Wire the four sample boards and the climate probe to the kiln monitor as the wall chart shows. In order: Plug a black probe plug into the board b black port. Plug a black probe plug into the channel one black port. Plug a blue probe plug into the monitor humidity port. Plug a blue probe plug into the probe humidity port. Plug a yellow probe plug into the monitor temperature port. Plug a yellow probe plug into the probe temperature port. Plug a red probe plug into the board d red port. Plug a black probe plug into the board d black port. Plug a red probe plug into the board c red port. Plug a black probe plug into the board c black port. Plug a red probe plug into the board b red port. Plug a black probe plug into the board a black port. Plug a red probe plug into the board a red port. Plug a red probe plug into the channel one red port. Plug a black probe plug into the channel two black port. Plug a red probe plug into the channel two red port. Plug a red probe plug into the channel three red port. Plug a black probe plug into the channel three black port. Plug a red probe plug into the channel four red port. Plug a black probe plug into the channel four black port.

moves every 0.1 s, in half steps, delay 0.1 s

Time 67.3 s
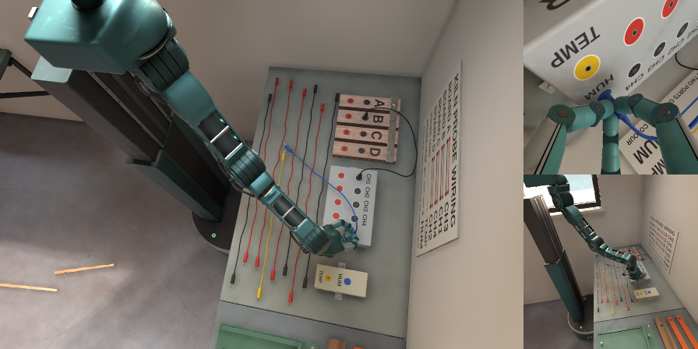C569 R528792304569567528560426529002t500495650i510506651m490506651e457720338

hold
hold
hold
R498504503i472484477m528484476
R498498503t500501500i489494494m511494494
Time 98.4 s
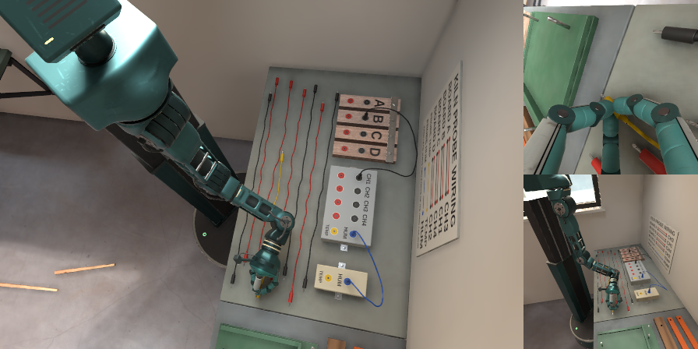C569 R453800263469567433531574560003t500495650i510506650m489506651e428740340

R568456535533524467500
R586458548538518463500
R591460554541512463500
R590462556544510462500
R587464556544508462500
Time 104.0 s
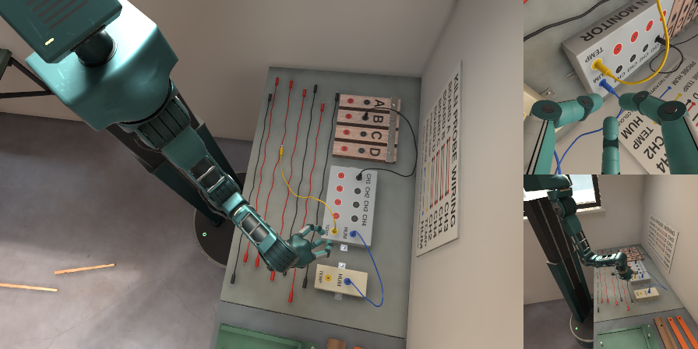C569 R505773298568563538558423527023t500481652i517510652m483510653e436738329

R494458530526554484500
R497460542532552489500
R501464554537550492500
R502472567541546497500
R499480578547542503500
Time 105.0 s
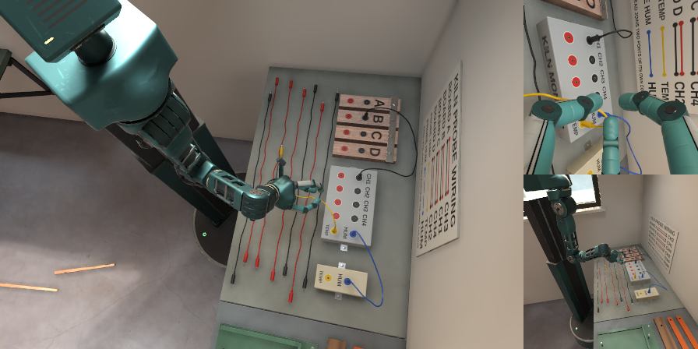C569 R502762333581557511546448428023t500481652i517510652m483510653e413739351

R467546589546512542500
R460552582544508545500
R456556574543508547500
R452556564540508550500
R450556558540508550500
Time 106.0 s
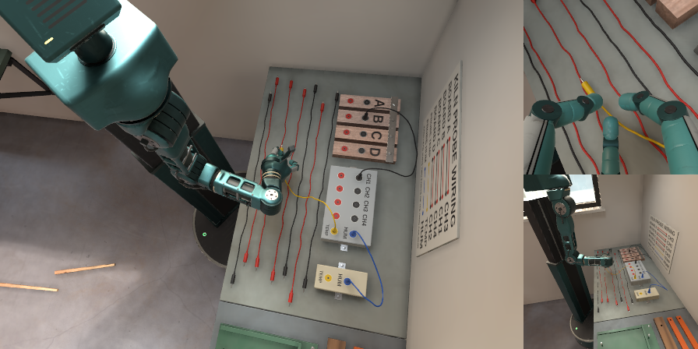C569 R477791370521579557526552418023t500481652i517510652m483510653e410739349

R481542528538514544500
R489532519531512536500
R495522511522508525500
R498512506509504511500
R500504503502502504500
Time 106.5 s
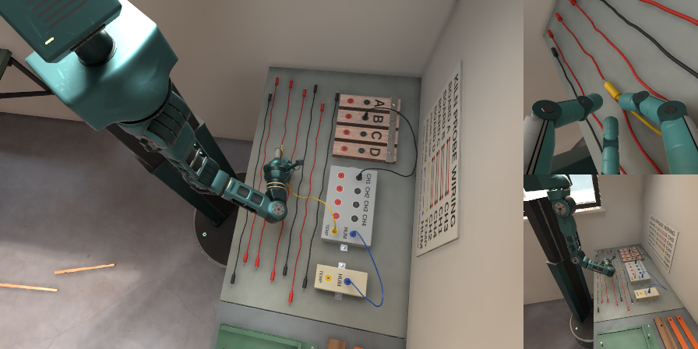C569 R473799376504564576497577436023t500481652i517510652m483510653e419740345

R499500502
hold
R500500503
R502504514
R505508528500502500500
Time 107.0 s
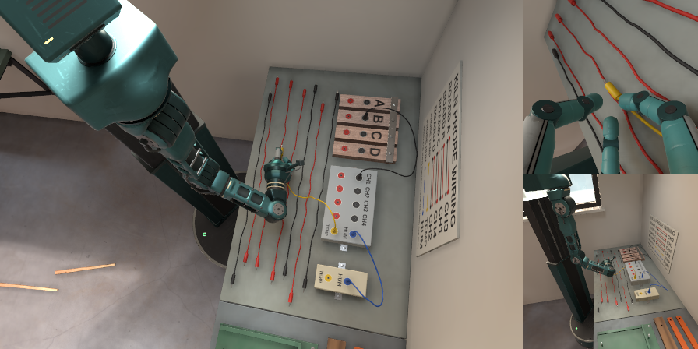C569 R473799377504564576496576436023t500481652i517510652m483510653e419740345

R505518535
R504526532500502500500
R505522521
R506514509
R513508502
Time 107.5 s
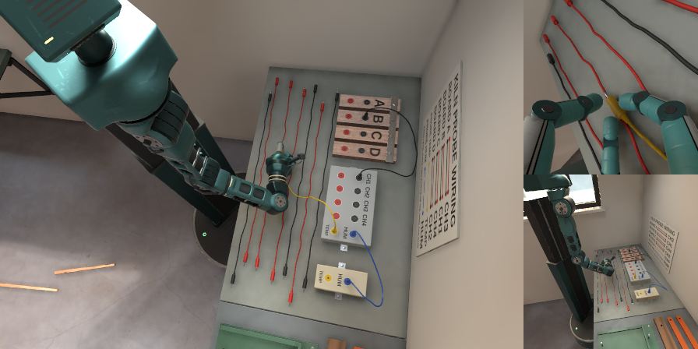C569 R474804384505564576495576436023t500481652i517510652m483510653e420740344

R518504498
R514500498
hold
R502500501
hold
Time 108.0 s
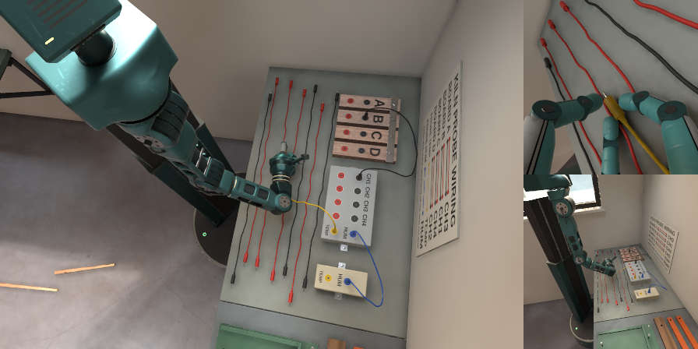C569 R477805384505564576495576436023t500481652i517510652m483510653e423740343

hold
hold
hold
hold
hold
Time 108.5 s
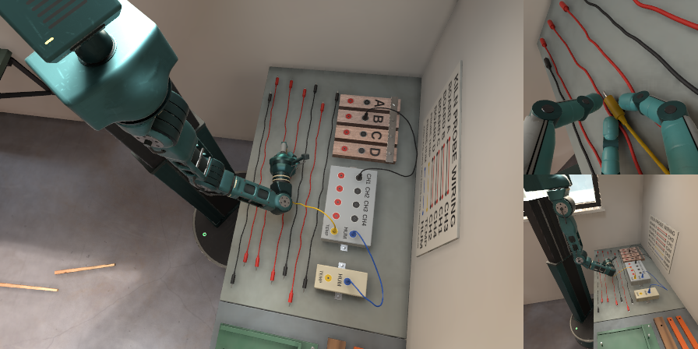C569 R477805384505564576495576436023t500481652i517510652m483510653e424740343

R499508502
R499512502
R500510503
R503508502498502499500
Rm497501501
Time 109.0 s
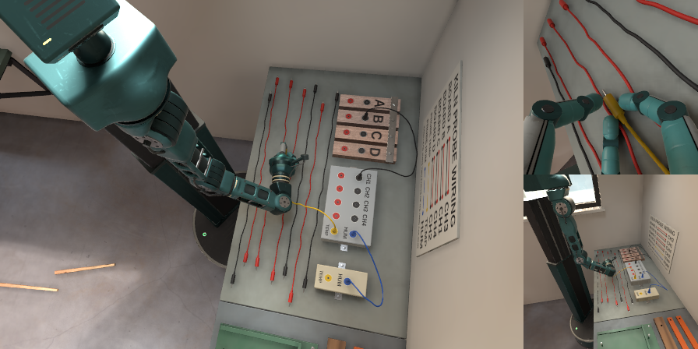C569 R477806385505564577495577436021t500481652i517510652m485509651e424740343

Ri501500500
Rt500509500i491495500m510494500
Rt500511500i481489489m518490489
Ri481489488m518489488
Ri481489488m518490487
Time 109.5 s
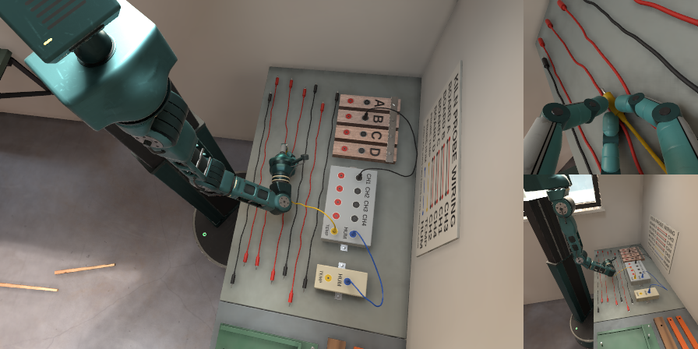C569 R477806385506565576495576436008t500490652i512507652m490506650e424740343

Ri482489488m518490487
hold
Rt500501500
Rt500502500
hold
hold
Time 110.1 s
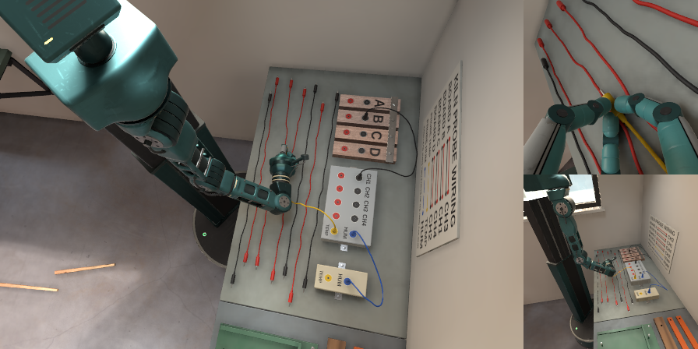C569 R477806385506565576495576436006t500492653i512507651m490506649e424740343

hold
Rt500513493i487493493m509495495
Rt500524484i474485481m523487484
Rt500531475i464479466m533481470
Rt500528478i464479467
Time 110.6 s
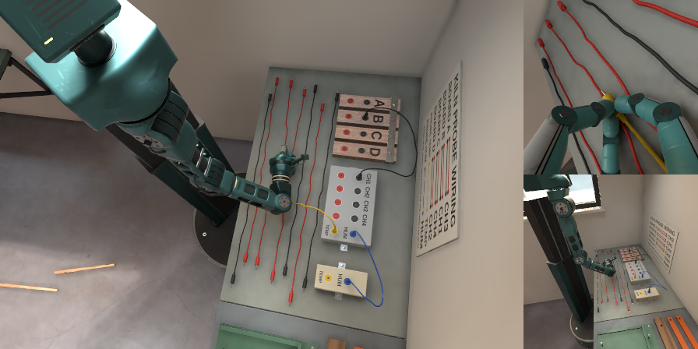C569 R477806385506564576495576436002t500497650i512507651m490506650e424740343

Rt500525480
hold
hold
Rt500494503
Rt500492504
Rt500490505
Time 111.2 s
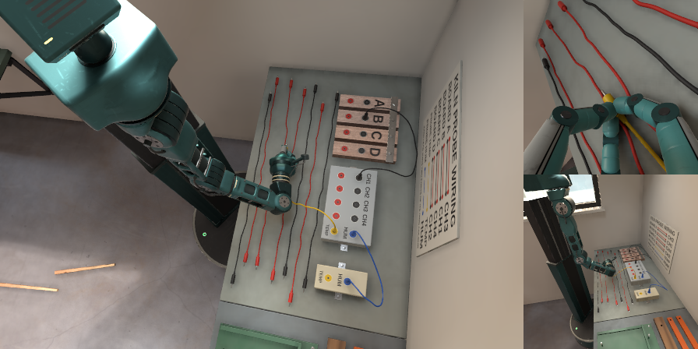C569 R477806385506564576495577436001t500498649i510506651m490506650e424740343

Rt500492504
Rt500499501
Rt500505498
hold
hold
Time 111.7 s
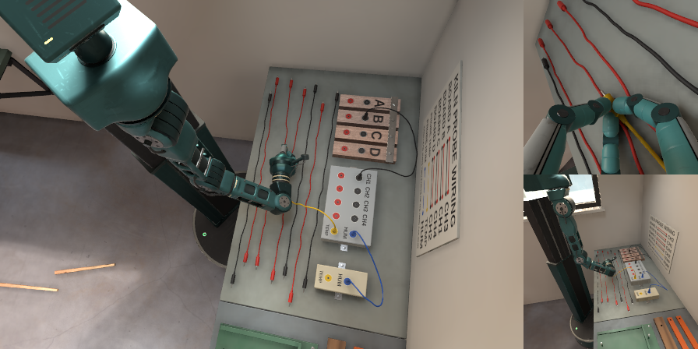C569 R477806385506564576495576436004t500493652i510506650m490506650e424740343

hold
R500492500
R500478500
R499466502
R499466502
R500478500
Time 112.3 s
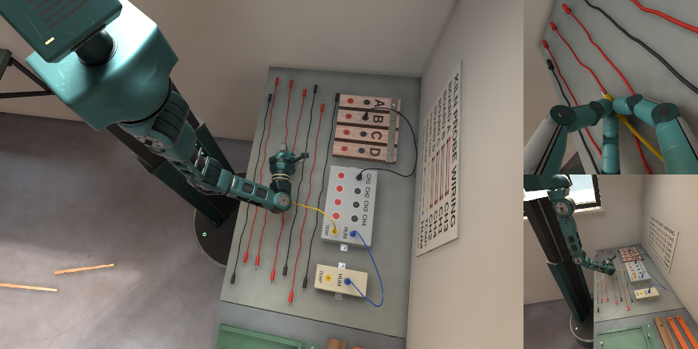C569 R477802385506565576495576435004t500494652i510506650m490506650e421740344

R500492500
hold
hold
hold
R500484486474492499500
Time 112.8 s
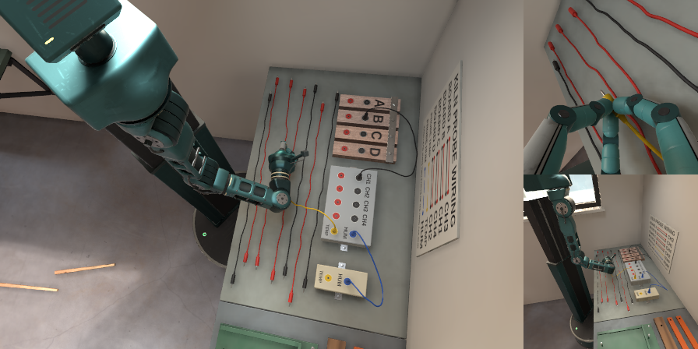C569 R477799385506565576495576436004t500494652i510506650m490506650e419740344

R501466471447484499500
R502450462435484499500
R501440457435488496500t500506496
R504430449432494492500t500508495
R507426441433502487500t500510493
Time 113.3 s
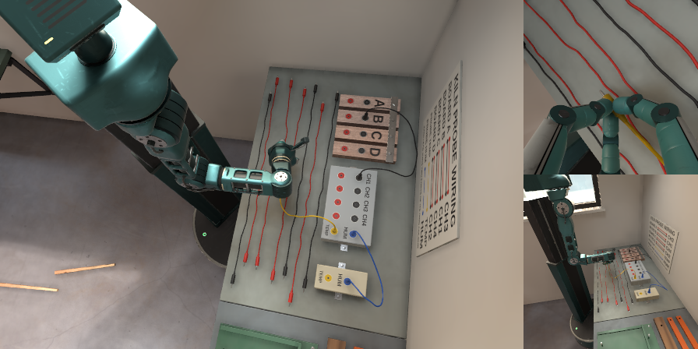C569 R477790376501591541504541409003t500494651i510506650m489506650e412740344

R514424432435510484500t500510493
R520424423438518481500t500511494
R525426415440524478500
R531430407442528474500
R534434399445528474500
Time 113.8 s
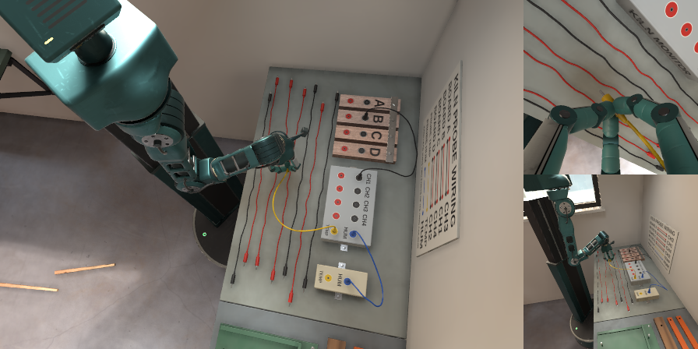C569 R482770355517597482494482402001t500497649i510506650m489506650e412740342

R537436394444526475500t500499501
R539438393443524480500
R539442395444518485500t500499501
R546446400447510492500
R550452403448502500500t500501499
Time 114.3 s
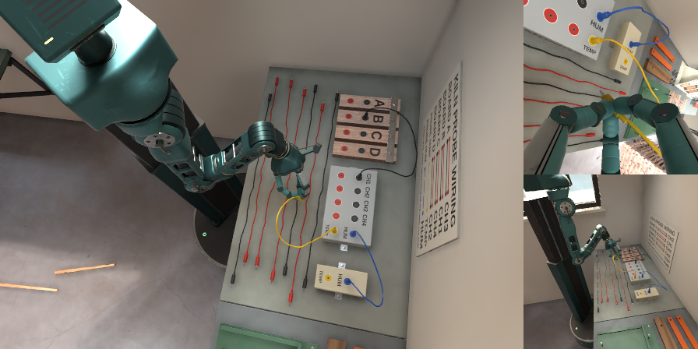C569 R492752326525570433466442426002t500496651i510506650m489506650e418740343

R560462408454492510500t500503498
R569470409460484519500
R576484409469476527500
R579498409475470532500
R574514405485464536500
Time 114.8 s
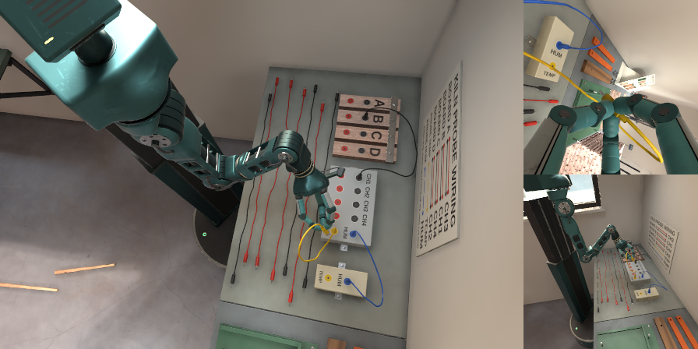C569 R508742300527543414478416451002t500496650i510506651m489506650e435739343

R564528405492460539500
R546548410500456539500
R526564418505454538500
R501582435512454535500
R480596452518454534500
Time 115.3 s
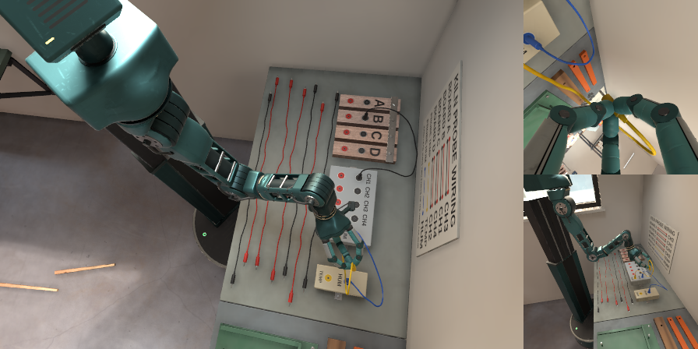C569 R523751276541549423524413457002t500496650i510506651m489506650e447736334

R459604471521456529500
R446604489523458523500
R443594504520458517500
R446582511519458511500
R458560512514458500500
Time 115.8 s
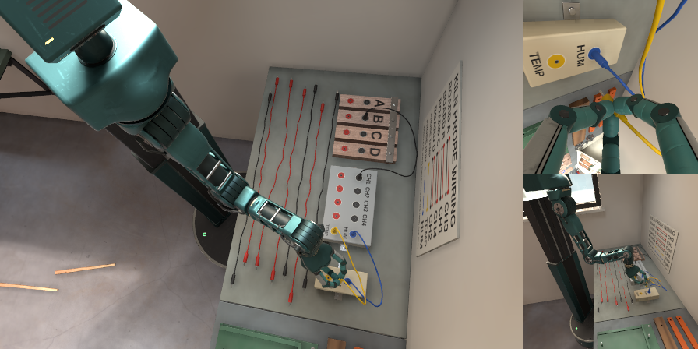C569 R513778271553571454561430461002t500496650i510506651m489506650e441737329

R471538507510460492500
R483518503505474493500
hold
R500500500
hold
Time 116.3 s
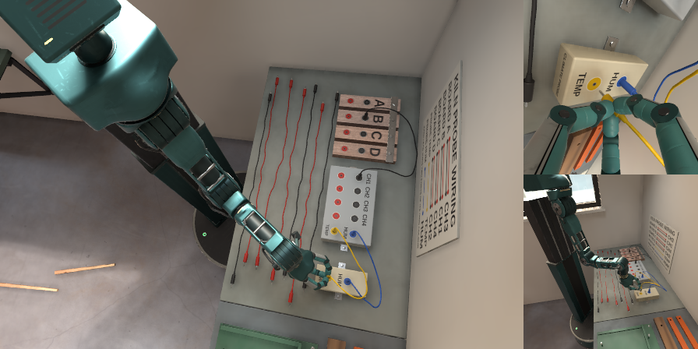C569 R506788273564573476568432474002t500496650i510506651m489506650e435738330

hold
hold
hold
R500506500502500501500
R500514500
R501516498
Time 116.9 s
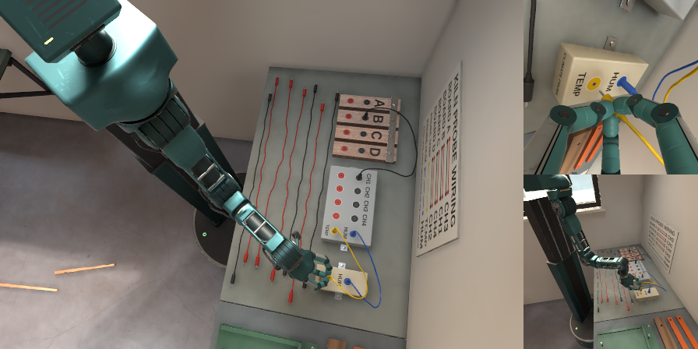C569 R506788273564573476568432474002t500496650i510506651m489506650e436738330

R500514500
R500514500
R499516502
R500510500
R499506502
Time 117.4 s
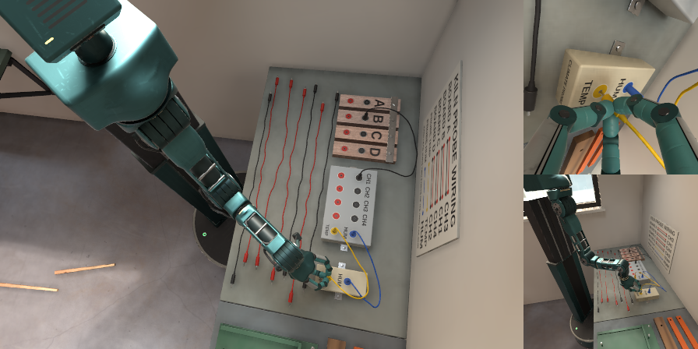C569 R506792273564573476568432473002t500496650i510506650m489506650e436738329

hold
hold
hold
R499512502
R499522502
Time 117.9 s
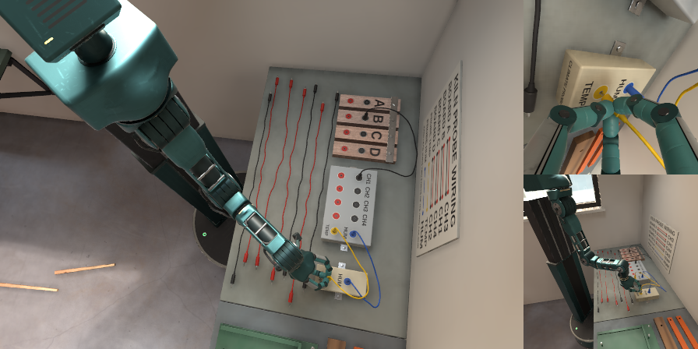C569 R506792273564573476568432474002t500496650i510506650m489506650e436738329

R499524502
R497524500
Rt500502499
R499520502t500503499
Rt500504499
